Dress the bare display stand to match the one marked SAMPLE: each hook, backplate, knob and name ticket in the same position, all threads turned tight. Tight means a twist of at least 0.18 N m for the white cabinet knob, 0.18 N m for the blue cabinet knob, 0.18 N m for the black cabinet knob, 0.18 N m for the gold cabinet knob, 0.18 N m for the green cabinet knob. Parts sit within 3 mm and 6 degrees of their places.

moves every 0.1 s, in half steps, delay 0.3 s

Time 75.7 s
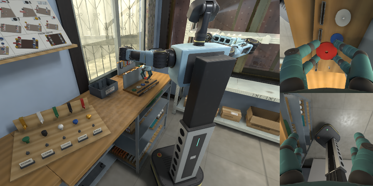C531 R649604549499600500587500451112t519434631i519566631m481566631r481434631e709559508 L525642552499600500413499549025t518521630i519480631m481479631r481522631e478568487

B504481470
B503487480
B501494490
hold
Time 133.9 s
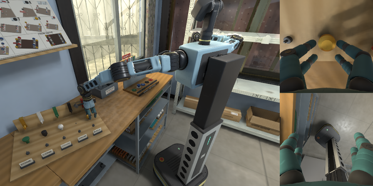C531 R623603557500600500598500480112t519434631i519566631m481566631r481434631e697557536 L417662435500600500442500582041t518528631i519471631m481472631r481528631e480570410

Lt500499500i500503500m500503500
Lt500494498i500510497m500509497r500490497
Lt500489496i500517494m500515494r500484494
Lt500487496i500520493m500516494r500484493
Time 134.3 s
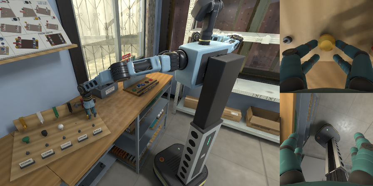C531 R623603557500600500598500480112t519434631i519566631m481566631r481434631e697557536 L417662435500600500442500582034t518525631i519475631m481477631r481523631e480570410

L503496499t500486496i500521493m500513495r500487495
L503480499m500507498r500494498
L502460501
L504430501500498500500
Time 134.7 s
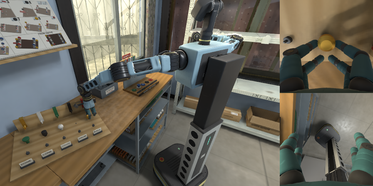C531 R623603557500600500598500480112t519434631i519566631m481566631r481434631e697557536 L417663435500600500442500582031t518523630i519477631m481490627r481509627e480570410

L508408507500490500500
L522410526500460500500
L540426547500428500500
L553452565500402500500
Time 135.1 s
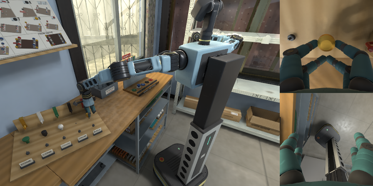C531 R623603557500600500598500480112t519434631i519566631m481566631r481434631e697557536 L417657435500600500442500581030t518523630i519477631m481493626r481506626e480568407

L558470573501390498500
L561482576501384498500
L561486576501384498500
L562488575501384498500
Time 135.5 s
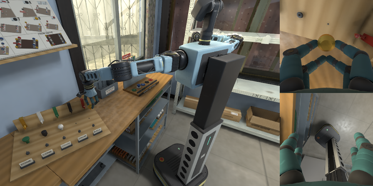C531 R623603557500600500598500480112t519434631i519566631m481566631r481434631e697557536 L423643442499600500417500555030t518523630i519477631m481493626r481506626e483565400

L562488575501384498500
L562488575500384500500
L561488576500384500500
Re497500501 L560488574502386501500e488494532
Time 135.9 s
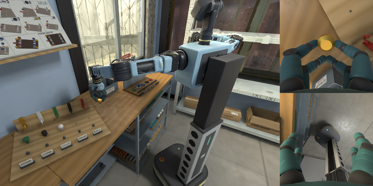C531 R623603557500600500598500480112t519434631i519566631m481566631r481434631e697557536 L433640456500600500401500486030t518523630i519477631m481493626r481506626e482565401

L557488571503390499500
L549490557503408499500
L537492544501428498500
L523494524501458498500
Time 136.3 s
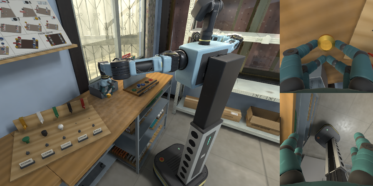C531 R623603557500600500598500480112t519434631i519566631m481566631r481434631e697557536 L444638470499600499435499424030t518523630i519477631m481493626r481506626e481564405

L511496511500480500500
hold
hold
hold
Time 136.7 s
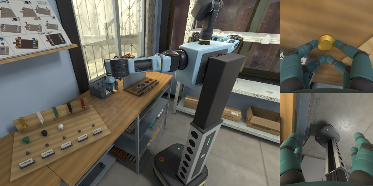C531 R624603557500600500598500480112t519434631i519566631m481566631r481434631e697557536 L451637479500600500477500403030t518523630i519477631m481493626r481506626e479564410

B500500499
B500496492
B500489480
B500481466
B500475452
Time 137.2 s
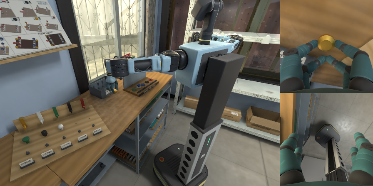C531 R624603557500600500598500480112t519434631i519566631m481566631r481434631e697557536 L451637479500600500480499402030t518523630i519477631m481493626r481506626e479564410

B500469441
L506496500500500500500 B500464434
B500462429
B499462427
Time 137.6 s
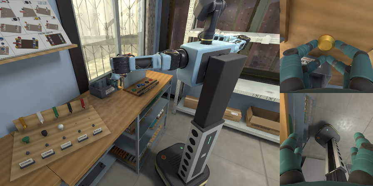C531 R640603558500600500595500470112t519434631i519566631m481566631r481434631e712557530 L461637497500600500470500405030t518523630i519477631m481493626r481506626e483564426

B499462428
B499464433
B500469440
B500474450
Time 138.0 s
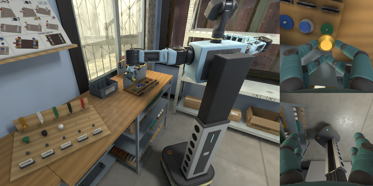C531 R678604557500600500587500451112t519434631i519566631m481566631r481434631e742557514 L490637535500600500451500413030t518523630i519477631m481493626r481506626e496564460

B500480463
B500488478
B500496491
hold
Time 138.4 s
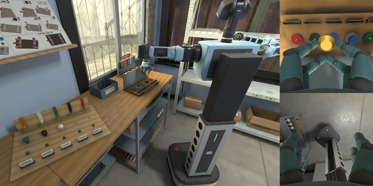C531 R711604548499600500577501436112t519434631i519566631m481566631r481434631e764557494 L521637561500600500436499423030t518523630i519477631m481493626r481506626e513564487

hold
hold
hold
hold
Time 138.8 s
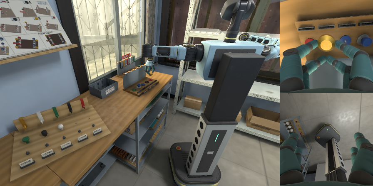C531 R717603545500600500574500433112t519434631i519566631m481566631r481434631e769557489 L528637565500600500433500426030t518523630i519477631m481493626r481506626e517564492

hold
hold
hold
L486506510
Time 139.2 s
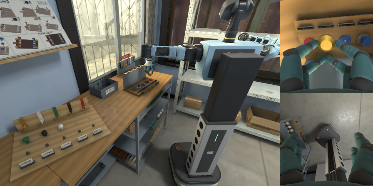C531 R716603545500600500574500433112t519434631i519566631m481566631r481434631e769557489 L528637566500600500433500426030t518523630i519477631m481493626r481506626e517564492

L471512521
L454524536t500488497i500522492
L445536543
L452544537
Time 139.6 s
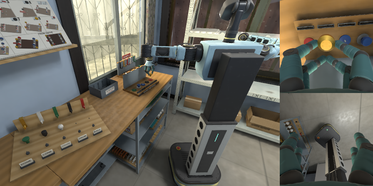C531 R716603545500600500574500433112t519434631i519566631m481566631r481434631e769557489 L527637566500600500433500426030t518523630i519477631m481493626r481506626e517564492

L467544524
L486530510
hold
hold
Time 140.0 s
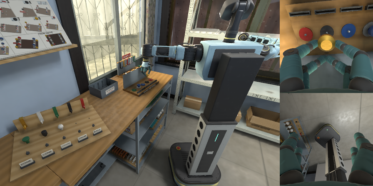C531 R716603545500600500574500433112t519434631i519566631m481566631r481434631e769557489 L519644573501600499433500426030t518523630i519477631m481493626r481506626e520566500

L501498496502500501500
hold
hold
L507510492
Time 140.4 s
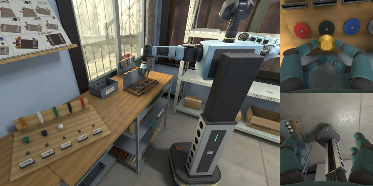C531 R716603545500600500574500433112t519434631i519566631m481566631r481434631e769557489 L517647575500600500433500426030t518523631i519477631m481493626r481506626e521567502

L514520486
L517528483
L516528485
L511524489
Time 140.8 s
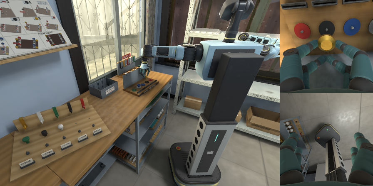C531 R716603545500600500574500433112t519434631i519566631m481566631r481434631e769557489 L517648574500600500433500426030t518523631i519477631m481493626r481506626e521567502

L507520494
L503516499
L501514498
hold
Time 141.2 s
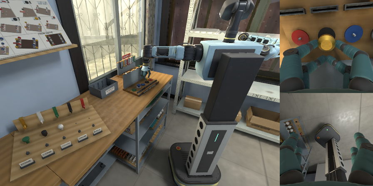C531 R716603545500600500574500433112t519434631i519566631m481566631r481434631e769557489 L519653572500600500433500426030t518523631i519477631m481493626r481506626e521568501

hold
L501502498
hold
hold
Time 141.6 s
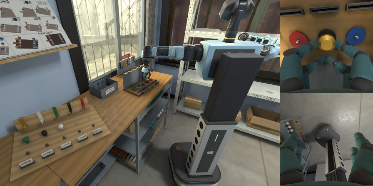C531 R716603545500600500574500433112t519434631i519566631m481566631r481434631e769557489 L520656572500600500433500426030t518524631i519478631m481493626r481506626e521569502

L506502502500548500500
L514502508500598500500
L521502508500632500500
L522502504500642500500e505500510
L524502498500644500500e502498505
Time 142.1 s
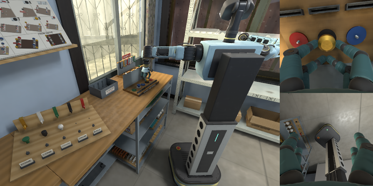C531 R716603545500600500574500433112t519434631i519566631m481566631r481434631e769557489 L520656572500600500428500431030t518524631i519478631m481493626r481506626e521570502

L524502494502644501500e499496497
L521502489502644501500e496496492
L518502486500644500500e496496492
L515502482500642500500
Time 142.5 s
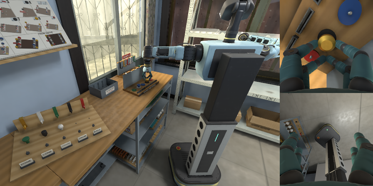C531 R716603545500600500574500433112t519434631i519566631m481566631r481434631e769557489 L524656573500600499400500508030t518524631i519478631m481493626r481506626e522570504

L510502478500642500500
L507502477501642498500
L500502477501644498500
L496502477501644498500
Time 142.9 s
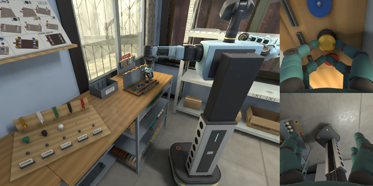C531 R716603545500600500574500433112t519434631i519566631m481566631r481434631e769557489 L527656571500600500443500582030t518524631i519478631m481493626r481506626e521569502

L491502478500644500500
L488502481500644500500
L485502484500644500500e495494490
L481502489500644500500
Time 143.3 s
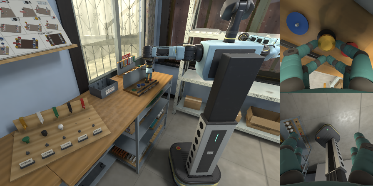C531 R716603545500600500574500433112t519434631i519566631m481566631r481434631e768557490 L528656567500600500528500596030t518524631i519477631m481493626r481506626e520569498

L479502492500644500500
L477502498498644499500
L478502502498644499500
L480502507498642499500
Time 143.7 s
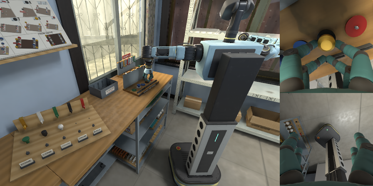C531 R716603545500600500574500433112t519434631i519566631m481566631r481434631e769557490 L525656564500600500592500539030t518523631i519477631m481493626r481506626e519568495

L482502513500642500500
L485502516500644500500e507500522
L489502517500636500500
L495502513500594500500
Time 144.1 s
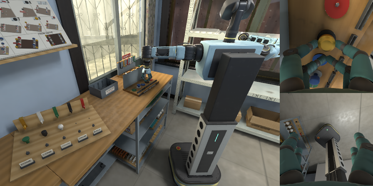C531 R716603545500600500574500433112t519434631i519566631m481566631r481434631e768557490 L521656565500600500588500453030t518523631i519477631m481493626r481506626e519568495

L500502506500548500500
hold
hold
hold
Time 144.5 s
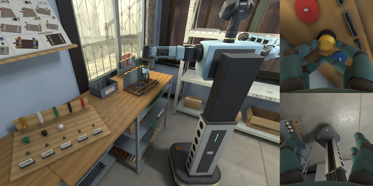C531 R716603545500600500574500433112t519434631i519566631m481566631r481434631e768557490 L518656567500600500528500404030t518523631i519477631m481493626r481506626e520569498

L501502498499498502500t500490498i500516495m500502499r500497499
L501502498499496502500t500497500i500505499m500501500r500499500
L505502498499490502500t500501500i500499500m500499500r500501500
L508502496500480500500t500503500i500497500m500497500r500503500
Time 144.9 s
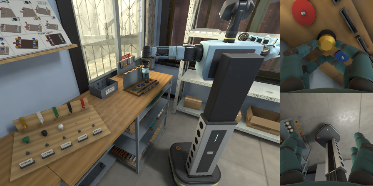C531 R716603545500600500574500433112t519434631i519566631m481566631r481434631e769557490 L518656568501600500522500402030t518523631i519477631m481493626r481506626e520569498

L511502493500442500500t500505499i500495500m500495500r500505500
L512500490500400500500t500506500i500494500m500486503r500515503
L514498486500374500500t500503500i500497500m500484504r500516504
L514498486500364500500t500499501i500500501m500486504r500514504
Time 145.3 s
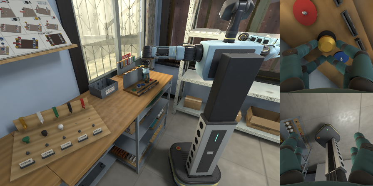C531 R716603545500600500574500433112t519434631i519566631m481566631r481434631e769557489 L519657568500600500531500405035t518526631i519475631m481492626r481508626e520569498

L517498489500362500500t500498500i500501500m500491502r500509502
L517498494500362500500m500495501
L517498496500362500500r500503501e500496504
L515498499500362500500m500498500
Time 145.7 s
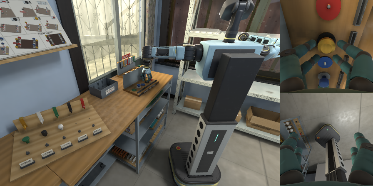C531 R716603545500600500574500433112t519434631i519566631m481566631r481434631e769557489 L521657566500600500588500453042t518529631i519471631m481476630r481524630e519569497

L516498504500360500500
L517500506500360500500
L514500509500362500500
L510498512499362502500
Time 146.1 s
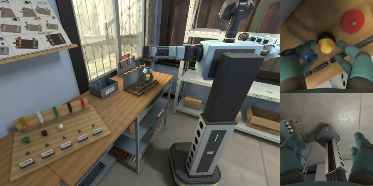C531 R716603545500600500574500433112t519434631i519566631m481566631r481434631e769557489 L524657566500600500593500537040t518528631i519472631m481473631r481528631e519568496

L506498513499362502500
L503498514500362500500e507498520
L499500515502362501500
L496498516502362501500
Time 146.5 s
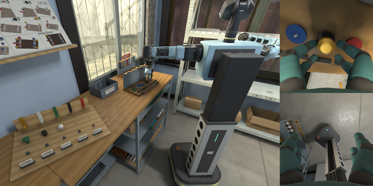C531 R716603545500600500574500433112t519434631i519566631m481566631r481434631e769557489 L526657568500600500532500595040t518528631i519472631m481472631r481528631e520569498

L493498512500362500500
L490498509500362500500
L487498506500360500500
L486500503500360500500
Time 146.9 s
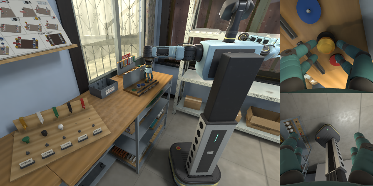C531 R716603545500600500574500433112t519434631i519566631m481566631r481434631e769557489 L526657571500600500449500586040t518528631i519472631m481472631r481528631e521569501

L484498503500362500500e504498508
L484498498500362500500e501496503
L485498494500362500500e500494500
L485500490500362500500
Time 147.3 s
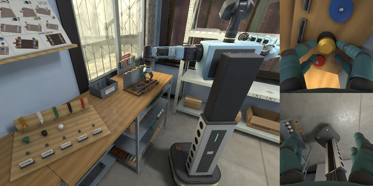C531 R716603545500600500574500433112t519434631i519566631m481566631r481434631e769557489 L524657572500600500401500516040t518528631i519472631m481472631r481528631e521570502

L483498489500362500500
L483498489500370500500
L488498491500410500500
L493500495500456500500
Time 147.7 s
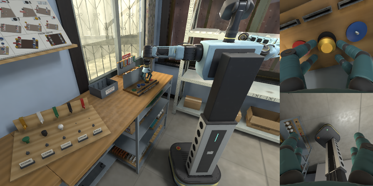C531 R716603545500600500574500433112t519434631i519566631m481566631r481434631e769557489 L521657571500600500424500435040t518528631i519472631m481472631r481528631e521569502

L499500497
hold
hold
Lt500495500i500504500m500504500r500494499
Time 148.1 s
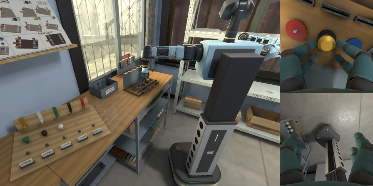C531 R716603545500600500574500433112t519434631i519566631m481566631r481434631e769557489 L519657570500600500465500406040t518528631i519472631m481472631r481528631e521569501

hold
Li500504500m500504500r500495500
Lt500501500i500504500m500504500r500496500
Li500499500m500504500
Lt500496499i500504499m500504499r500496499
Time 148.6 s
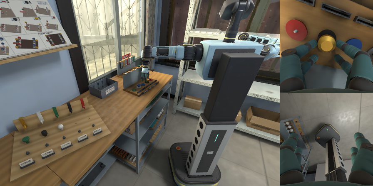C531 R716603545500600500574500433112t519434631i519566631m481566631r481434631e769557489 L519657570500600500465500406035t518525631i519474631m481474631r481524631e521569501

Lt500489497i500514496m500513496r500487496
Lt500483495i500524492m500521492r500478491
L503498499500508500500t500482494i500525490m500521491r500479490
L505498504500548500500t500481494i500527490r500485493
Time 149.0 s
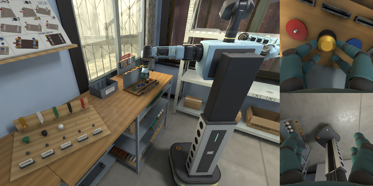C531 R716603545500600500574500433112t519434631i519566631m481566631r481434631e769557489 L519657571500600500465500406034t518526631i519475631m481479631r481520631e521569501

L511498511500594500500i500527489m500509496r500491496
L516498515500626500500
L519498511500638500500
L522498508502642501500t500482494i500526490m500508496r500492496e505498510
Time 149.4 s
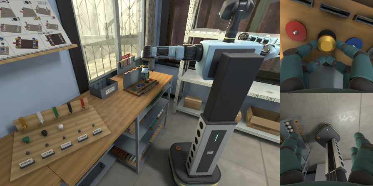C531 R716603545500600500574500433112t519434631i519566631m481566631r481434631e769557489 L519657571500600500457500410030t518523630i519477631m481493625r481505625e521569501

L525498503502642501500e502496505
L524498498500640500500t500483495i500525491m500507497r500493497e502498505
L524498494500640500500t500484495i500524491r500494497e500498500
L521498489500640500500m500506497e498500495
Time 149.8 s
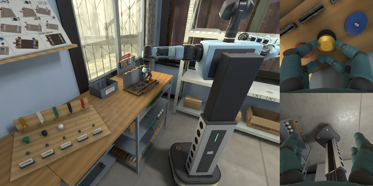C531 R716603545500600500574500433112t519434631i519566631m481566631r481434631e769557489 L522657573500600500404500470030t518523630i519477631m481493626r481505626e522570503

L519498484500642500500i500523492m500505498r500495498e495496490
L516498480500642500500t500485496
L510498478500640500500t500486496i500522492m500504498r500496498
L507498477500640500500
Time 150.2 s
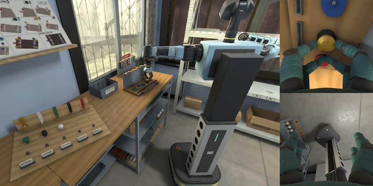C531 R716603545500600500574500433112t519434631i519566631m481566631r481434631e769557489 L526657573500600500416500555030t518523630i519477631m481493626r481505626e522569503

L501498475500640500500t500487496i500521493m500503499r500497499
L497498475500642500500t500488496i500520493m500502499r500498499
L491498478500642500500t500488497i500519494
L486498480500640500500m500501499r500499499
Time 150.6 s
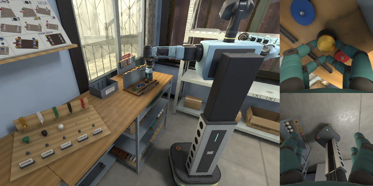C531 R716603545500600500574500433112t519434631i519566631m481566631r481434631e769557489 L528657569500600500489500599030t518523631i519477631m481493626r481505626e521569500

L483498483500640500500t500489497
L481500489500640500500i500518494m500501500r500499500e496494492
L479500494500642500500e499494497
L477498498500642500500e500498504
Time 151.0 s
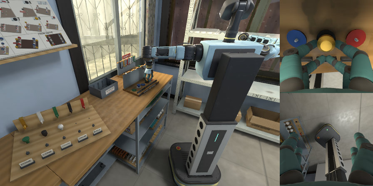C531 R716603545500600500574500433112t519434631i519566631m481566631r481434631e769557489 L527657565500600500570500571030t518523631i519476631m481492626r481506626e519569496

L478498502500642500500e502500507
L480500507500642500500i500517495m500501500r500500499
L482500513500640500500t500490497m500500499
L485498516500640500500i500516495m500499500r500501500
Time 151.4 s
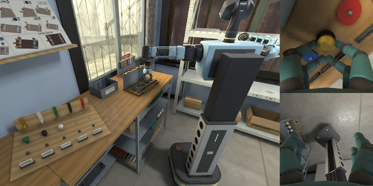C531 R716603545500600500574500433112t519434631i519566631m481566631r481434631e769557489 L523657564500600500600500491031t518523631i519476631m481492627r481506627e519568495

L489498517500632500500
L495500513500592500500t500488497i500519494m500502500r500498500
L500498506500546500500t500487496i500521493m500504498r500496498
Lt500486496m500505498r500495498
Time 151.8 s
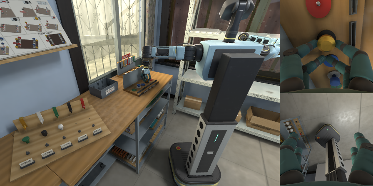C531 R716603545500600500574500433112t519434631i519566631m481566631r481434631e769557489 L519657566500600500557500418031t518523631i519477631m481492627r481507626e519569497

Lt500488497i500517495m500501500r500499500
Lt500493498i500511497m500495502r500505502
Lt500495499i500507498
L501500498502498501500t500498499i500502499m500499500r500501500
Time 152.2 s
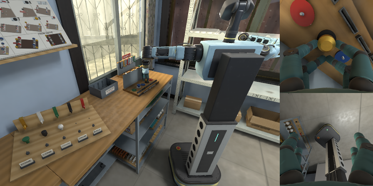C531 R716603545500600500574500433112t519434631i519566631m481566631r481434631e769557489 L518657568500600500519500402030t518523631i519477631m481492626r481506626e520569499

L503500499500496500500t500501500i500499500m500502499r500498499
L503498497500492500500t500503500i500497500m500500499r500500499
L506498496500480500500t500504500i500495500m500497500r500503500
L509498493500442500500t500506500i500494500m500487502r500514502
L513500488500400500500t500502500i500498500m500486503r500516503
